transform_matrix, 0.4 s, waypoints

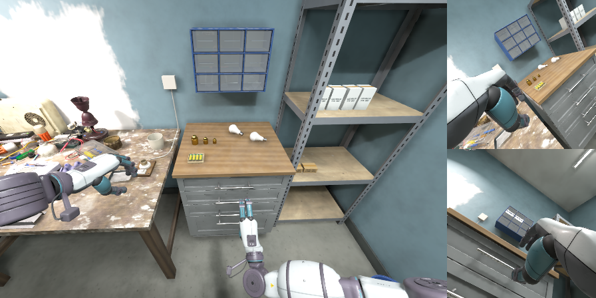R 657 -87 736, 97 4 -25, 24 2 97, 60, tips 21 18 153, 29 98 155, 5 99 154. L 604 322 983, 40 -12 -91, -87 26 -41, 36, tips 22 -30 153, 30 -86 154, 6 -87 154. Base. Head 0 37. Camera 224 0 1403, 80 0 -60, 0 -100 0
right matrix: -0.043 0.245 0.969 0.657 0.999 0.018 0.039 -0.087 -0.008 0.969 -0.245 0.736; gripper: 0.060; thumb: 0.021 0.018 0.153; index: 0.029 0.098 0.155; middle: 0.005 0.099 0.154
left matrix: -0.289 -0.871 0.397 0.604 -0.957 0.264 -0.118 0.322 -0.002 -0.414 -0.910 0.983; gripper: 0.036; thumb: 0.022 -0.030 0.153; index: 0.030 -0.086 0.154; middle: 0.006 -0.087 0.154
base: 0.000 0.000 0.000
head: 0.000 0.648

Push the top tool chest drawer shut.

right matrix: -0.043 0.333 0.942 0.614 0.999 0.026 0.036 -0.113 -0.012 0.942 -0.334 0.763; gripper: 0.076; thumb: 0.021 0.010 0.153; index: 0.029 0.106 0.155; middle: 0.005 0.106 0.154
left matrix: -0.289 -0.872 0.396 0.604 -0.957 0.264 -0.117 0.322 -0.003 -0.413 -0.911 0.982; middle: 0.005 -0.087 0.154
